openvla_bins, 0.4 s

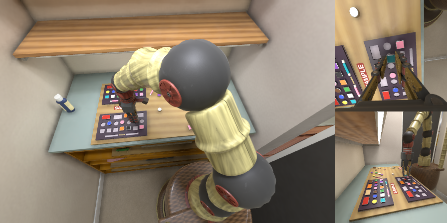R -180 35 815, 0 54 84, -3 84 -54, 24. Camera 780, 0 -55 -84

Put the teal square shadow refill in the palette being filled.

56 146 118 129 122 119 32
